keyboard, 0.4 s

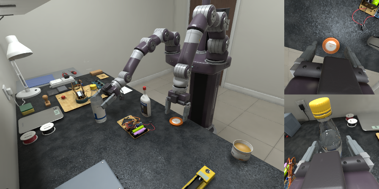R -265 415 707, -62 33 -71, -75 0 66, 94. L 137 475 643, -12 98 -14, -72 1 69, 92. Camera 1286, -3 47 88, 100 7 0

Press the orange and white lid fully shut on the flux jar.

R> d33 r15 w37 L> f28 w1
